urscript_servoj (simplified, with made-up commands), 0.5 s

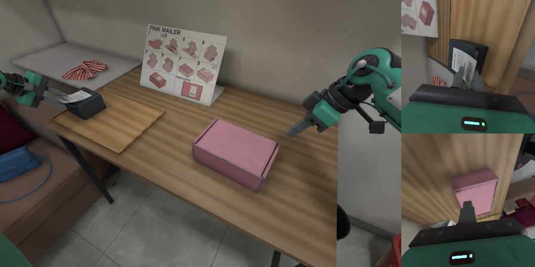R joints 96 40 -90 80 -63 82 -48, 669 -186 171, -9 43 -90, -99 3 11, 0. L joints 95 110 -98 115 82 -45 -83, 466 619 110, 67 0 -74, -74 0 -67, 22. Torso joints 519. Base. Camera 228 -169 523, 61 38 -70, 53 -85 0
right: servoj([1.6684, 0.7057, -1.5685, 1.3887, -1.1072, 1.4372, -0.8435])
right: rq_move(255)
left: servoj([1.6556, 1.9171, -1.7191, 2.0044, 1.4345, -0.7872, -1.4502])
left: rq_move(204)
set_torso([0.519])
set_base([0.000, 0.000, 0.0000])

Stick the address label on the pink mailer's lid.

right: servoj([1.6770, 0.7049, -1.5656, 1.3870, -1.1029, 1.4460, -0.8401])
right: rq_move(250)
left: servoj([1.6501, 1.9221, -1.6996, 2.0086, 1.4413, -0.7940, -1.4533])
left: rq_move(255)
set_torso([0.513])
set_base([0.000, 0.000, -0.0002])
